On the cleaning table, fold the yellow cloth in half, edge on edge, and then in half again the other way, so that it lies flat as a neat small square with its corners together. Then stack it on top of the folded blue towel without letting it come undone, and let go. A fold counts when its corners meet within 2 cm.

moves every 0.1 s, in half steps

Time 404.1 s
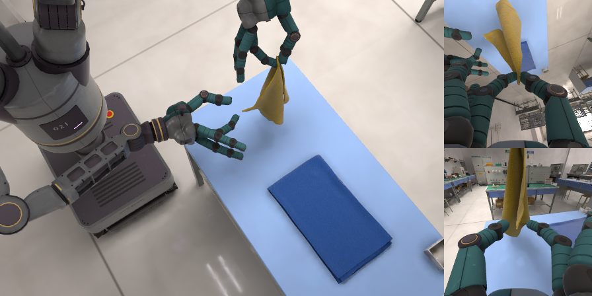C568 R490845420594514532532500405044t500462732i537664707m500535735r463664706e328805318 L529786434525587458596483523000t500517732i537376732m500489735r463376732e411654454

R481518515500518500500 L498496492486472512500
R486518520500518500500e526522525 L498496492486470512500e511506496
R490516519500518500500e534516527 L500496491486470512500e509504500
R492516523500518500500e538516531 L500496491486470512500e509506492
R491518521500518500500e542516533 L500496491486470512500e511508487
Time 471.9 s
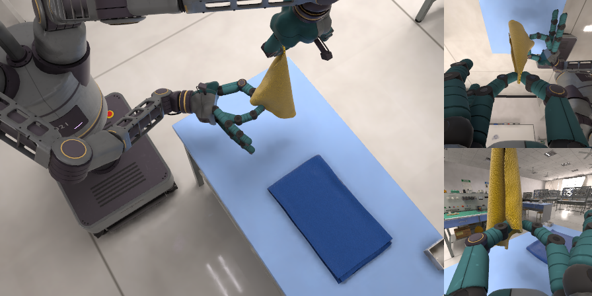C568 R515834421598486487487500401013t500477732i537660710m500518734r463660710e375786354 L533759426486596522416500446000t500517733i537376732m500489735r463376732e433687412

hold
hold
hold
hold
hold
R506496503
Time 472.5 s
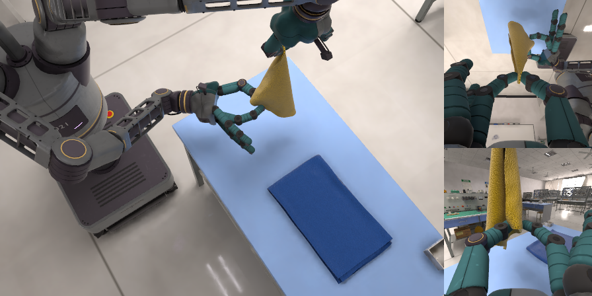C568 R516834421598486487487500401013t500477732i537660710m500518734r463660710e375786354 L533759426486596522416500446000t500517733i537376732m500489735r463376732e433687412

R515494505m500501500r500501499
R519494505t500496501i500501499m500505501r500502499
R517494506t500488501i500503498m500513501r500503497
R516494504t500483500i500504497m500517500r500503497
R518494503m500514500
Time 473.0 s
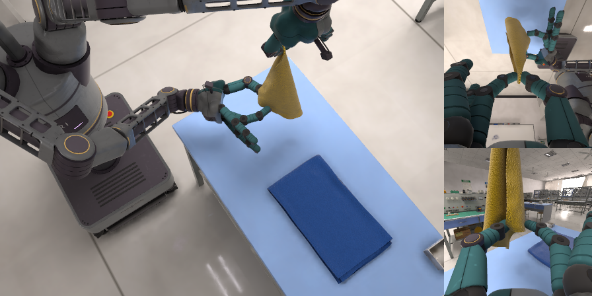C568 R521834422598486487487500401038t500465732i537664707m500532734r463663707e377787357 L533759426486596522416500446000t500517733i537376732m500489735r463376732e433686412

R518494499
R518494499
R516494496
R517494493t500499500
R515494489
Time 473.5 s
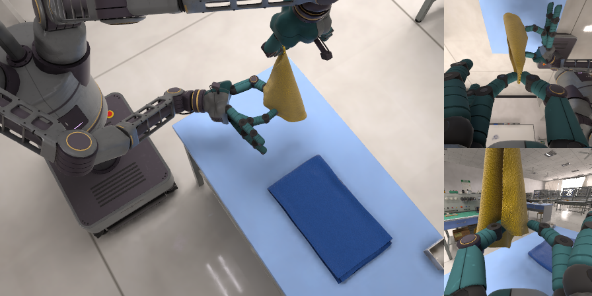C568 R527833420598486487487500401049t500460732i537664707m500537735r463664706e379787359 L533759426486596522416500446000t500517733i537376732m500489735r463376732e433686412

R512496489
R505496493
hold
hold
hold
